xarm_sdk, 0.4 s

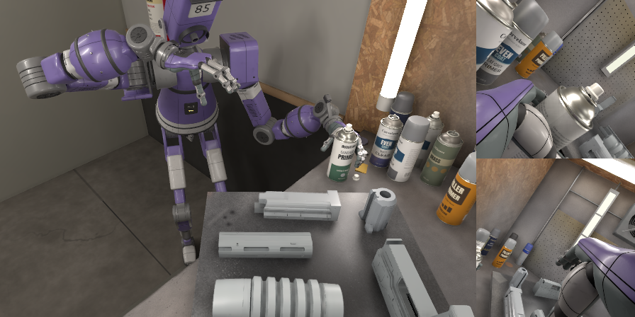R 473 29 335, 38 43 -82, 58 58 58, 96, tips 15 -12 123, 21 104 125, 4 106 125, -13 107 121. L 508 391 105, 72 -67 -15, -67 -74 5, 91, tips 15 6 124, 21 -100 126, 4 -100 125, -13 -100 122. Camera 1178 -107 689, -76 20 -61, 26 97 -1
right.set_servo_cartesian([472.6, 29.2, 334.7, 144.8, -1.7, 136.1])
right.set_gripper_position(850)
right.move_thumb(15.0, -12.2, 122.9)
right.move_index(21.2, 104.1, 124.8)
right.move_middle(3.8, 106.4, 125.0)
right.move_ring(-12.6, 106.6, 121.5)
left.set_servo_cartesian([508.5, 391.5, 105.2, 163.0, -80.9, -25.6])
left.set_gripper_position(807)
left.move_thumb(14.8, 6.1, 124.3)
left.move_index(20.6, -100.2, 125.5)
left.move_middle(3.8, -99.9, 125.4)
left.move_ring(-12.8, -99.8, 121.5)

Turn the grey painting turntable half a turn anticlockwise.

right.set_servo_cartesian([472.6, 29.3, 334.7, 144.8, -1.7, 136.1])
right.move_thumb(14.9, -12.4, 123.4)
right.move_index(21.3, 105.5, 124.3)
right.move_middle(3.8, 106.4, 124.9)
right.move_ring(-12.6, 106.7, 121.4)
left.set_servo_cartesian([461.3, 434.2, 120.7, 162.7, -80.9, -25.4])
left.set_gripper_position(808)
left.move_thumb(14.8, 6.8, 124.5)
left.move_index(20.5, -100.1, 125.5)
left.move_middle(3.6, -100.0, 125.2)
left.move_ring(-12.8, -99.1, 121.6)
